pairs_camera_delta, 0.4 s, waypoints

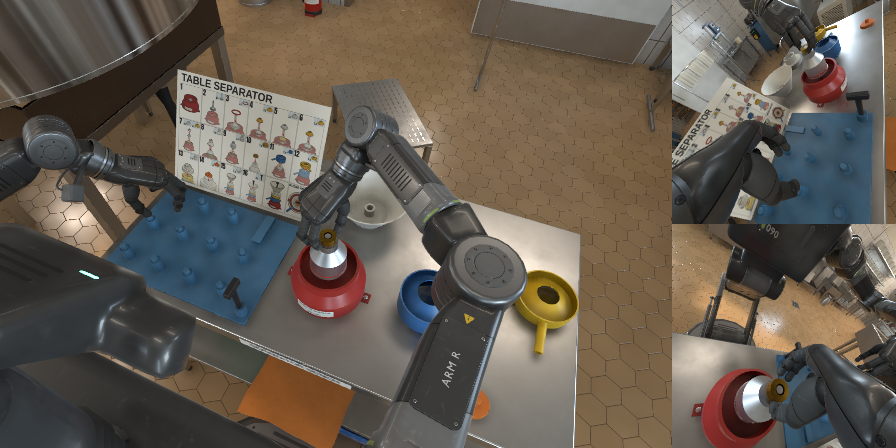R -19 21 762, -2 61 79, -79 47 -39, 38, tips 15 20 125, 24 73 126, 6 73 125, -10 40 66, -21 39 59. L -355 -33 798, -1 60 80, -92 30 -24, 42, tips 15 -18 125, 23 -75 126, 6 -75 125, -10 -40 66, -22 -39 59. Base. Camera 810, 1 -61 -79

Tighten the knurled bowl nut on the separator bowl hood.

R: position x=+1 y=+0 z=+0 rotation rx=+0.1 ry=+0.7 rz=-0.1 grip=-11 thumb thumb_x=+0 thumb_y=+6 thumb_z=+0 index index_x=+0 index_y=-6 index_z=+0 middle middle_x=+0 middle_y=-5 middle_z=+0 ring ring_x=+0 ring_y=+0 ring_z=+0 little little_x=+0 little_y=+1 little_z=+0 | L: position x=+1 y=+0 z=+0 rotation rx=+0.1 ry=+0.0 rz=+0.0 thumb thumb_x=+0 thumb_y=+0 thumb_z=-1 index index_x=+0 index_y=+0 index_z=+0 middle middle_x=+0 middle_y=+0 middle_z=+0 ring ring_x=+0 ring_y=+0 ring_z=+0 little little_x=+1 little_y=+0 little_z=-1 | base forward=+0 left=+0 turn_left=+0.0
